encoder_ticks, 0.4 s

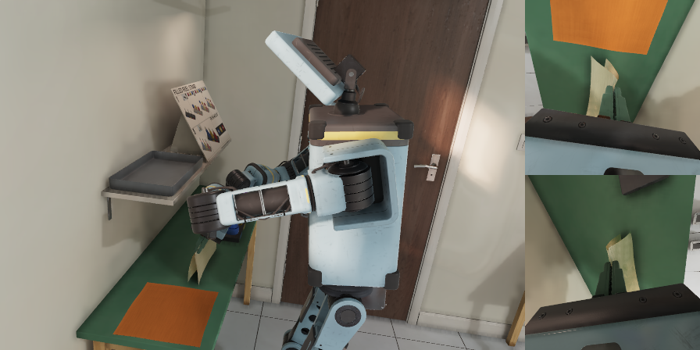R joints 34 43 -51 116 29 -83 -33, 418 -224 128, 40 0 -91, -91 5 -40, 2. L joints 81 8 -107 93 47 -71 7, 426 -36 127, 39 -6 -92, 92 -2 40, 2. Torso joints 519. Base. Camera 128 1070 804, 9 -94 -33, -99 -12 9
2440,2537,1468,3370,2377,1100,1678,2,2964,2135,832,3109,2586,1241,2125,2,519,0,0,2048

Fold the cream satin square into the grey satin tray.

2457,2556,1479,3492,2342,1023,1719,0,3028,2151,839,3238,2560,1139,2208,1,519,0,0,2048
